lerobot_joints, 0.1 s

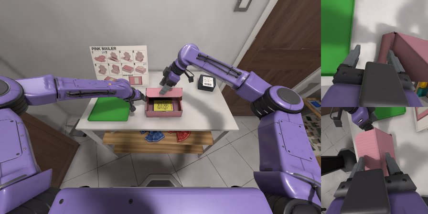R joints 97 28 91 78 -40 -86 -15, 572 -11 211, 1 50 -86, 100 -1 0, 61. L joints 119 35 44 101 -78 -43 79, 593 143 81, 42 -19 -89, 0 -98 21, 80. Torso joints 703. Base. Head 0 52. Camera 125 0 612, 62 0 -79, 0 -100 0
{"right_j1.pos": 97.3, "right_j2.pos": 27.7, "right_j3.pos": 91.4, "right_j4.pos": 78.0, "right_j5.pos": -40.4, "right_j6.pos": -86.2, "right_j7.pos": -15.4, "right_grip.pos": 65, "left_j1.pos": 119.5, "left_j2.pos": 34.7, "left_j3.pos": 44.2, "left_j4.pos": 101.1, "left_j5.pos": -78.0, "left_j6.pos": -42.7, "left_j7.pos": 78.7, "left_grip.pos": 85, "t1.pos": 703.5, "forward.pos": 0.0, "left.pos": 0.0, "turn_left.pos": 0.0, "pan.pos": -0.1, "tilt.pos": 52.1}

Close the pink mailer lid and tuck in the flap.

{"right_j1.pos": 94.9, "right_j2.pos": 28.9, "right_j3.pos": 90.8, "right_j4.pos": 80.0, "right_j5.pos": -42.8, "right_j6.pos": -83.6, "right_j7.pos": -17.8, "right_grip.pos": 70, "left_j1.pos": 118.8, "left_j2.pos": 34.2, "left_j3.pos": 43.8, "left_j4.pos": 100.7, "left_j5.pos": -78.6, "left_j6.pos": -42.1, "left_j7.pos": 78.9, "left_grip.pos": 86, "t1.pos": 702.2, "forward.pos": 0.0, "left.pos": 0.0, "turn_left.pos": 0.0, "pan.pos": -0.1, "tilt.pos": 52.1}
